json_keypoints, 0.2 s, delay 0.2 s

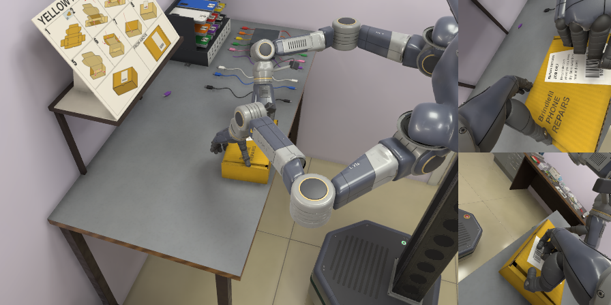R 515 48 84, -2 5 -100, -46 89 6, 25, tips 16 19 106, 16 75 107, 6 44 75, -10 41 66, -22 39 59. L 560 210 71, -14 6 -99, -91 38 15, 96, tips 15 13 123, 21 -100 125, 4 -106 125, -12 -107 122, -28 -103 103. Base. Camera 184 1000 1005, 31 -62 -73, -90 -43 -2
{"right": {"points": [518.2, 42.1, 203.9, 525.7, 28.3, 82.8, 505.0, 68.7, 85.4], "thumb": [15.8, 19.1, 106.0], "index": [16.3, 75.4, 107.1], "middle": [6.4, 43.6, 74.5], "ring": [-9.6, 40.6, 65.6], "little": [-21.6, 39.3, 59.3]}, "left": {"points": [577.1, 202.7, 189.8, 507.2, 232.2, 80.2, 613.0, 188.1, 62.3], "thumb": [15.3, 12.7, 122.8], "index": [21.4, -100.3, 125.5], "middle": [4.2, -106.4, 125.3], "ring": [-12.2, -106.6, 121.8], "little": [-27.6, -103.1, 102.9]}, "base": [0.0, 0.0, 0.000]}

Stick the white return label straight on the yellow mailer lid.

{"right": {"points": [517.6, 43.3, 186.4, 525.5, 28.8, 65.3, 504.5, 69.2, 67.7], "thumb": [16.8, 18.1, 106.0], "index": [16.1, 75.5, 107.0], "middle": [6.4, 43.6, 74.6], "ring": [-9.6, 40.6, 65.3], "little": [-21.3, 39.3, 58.8]}, "left": {"points": [573.4, 202.8, 182.5, 509.7, 229.8, 71.0, 606.6, 188.6, 56.3], "thumb": [17.3, -3.1, 126.8], "index": [21.9, -90.1, 127.6], "middle": [4.2, -106.6, 125.3], "ring": [-12.1, -106.1, 121.6], "little": [-27.8, -104.7, 102.6]}, "base": [0.0, 0.1, 0.000]}
